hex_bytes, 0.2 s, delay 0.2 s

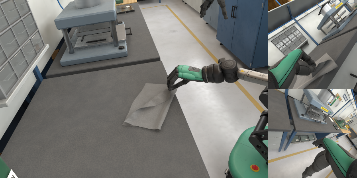R 343 327 1030, 0 100 0, -76 0 65, 96, tips 15 -12 123, 21 106 124, 4 106 125, -13 107 122, -28 104 102. L 90 478 699, -59 78 18, 70 62 -36, 0, tips 13 -39 125, 20 -51 126, 5 -50 127, -13 -47 121, -28 -49 109. Camera 706, -8 56 82, 99 14 0

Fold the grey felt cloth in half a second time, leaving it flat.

7FF8008008008008000008008008008008008008008008008008008008008008007D77388116E188E91AFFF800800800800800800800800800800800800800800800
